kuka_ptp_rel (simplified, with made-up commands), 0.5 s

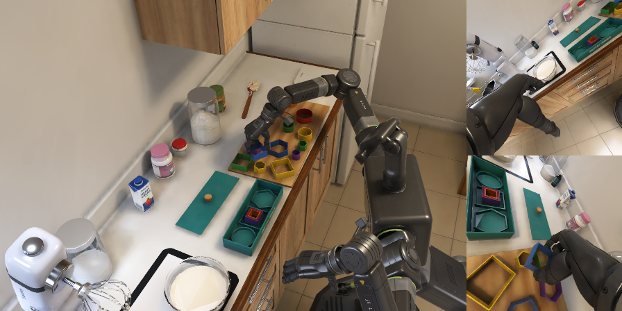R joints -36 112 60 108 105 -61 6, 485 -293 106, 0 0 -100, 86 51 0, 35, tips 15 13 124, 15 81 126, 6 45 63, -10 43 56, -22 42 51. L joints 141 79 -67 107 112 -112 20, 302 373 284, 0 0 -100, -94 34 0, 96, tips 15 12 123, 21 -106 124, 4 -106 125, -13 -107 122, -28 -104 102. Torso joints 202. Base. Camera 371 1023 1331, 11 -72 -69, -99 -10 -6

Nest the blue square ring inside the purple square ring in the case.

R: PTP_REL {A1 -8.56, A2 17.67, A3 7.27, A4 -1.76, A5 9.26, A6 6.88, A7 -8.14}
R: GRIP(19.9)
L: PTP_REL {A1 -0.11, A2 0.09, A3 -0.06, A4 0.10, A5 -0.02, A6 0.11, A7 -0.04}
